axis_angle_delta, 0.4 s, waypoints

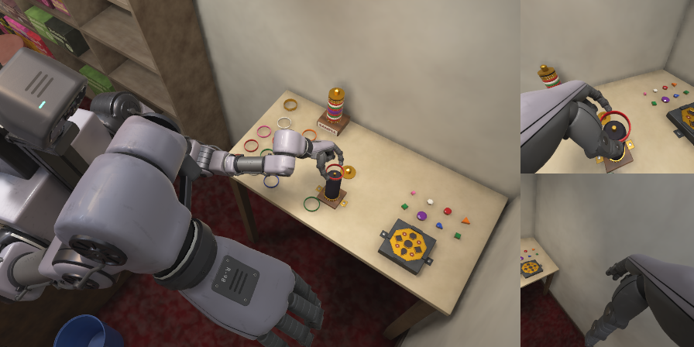R 602 -143 764, 0 0 -100, 100 0 0, 96, tips 15 -12 123, 26 105 124, 5 106 125, -16 106 122, -40 102 103. L 588 419 178, 45 -19 -87, -32 -95 4, 37, tips 16 -9 124, 23 -77 125, 5 -45 62, -12 -42 56, -28 -39 51. Base. Camera 674 -231 1222, -25 46 -85, 94 34 -9

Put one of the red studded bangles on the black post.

right position: 0.0 0.0 0.0
left position: 0.0 0.1 -7.8; gripper: 2.1; thumb: 0.2 -1.2 -0.1; index: -0.1 1.2 -0.2; middle: 0.0 0.0 0.0; ring: 0.0 0.0 0.0; little: 0.0 0.0 0.0
base: 0.0 0.0 0.0
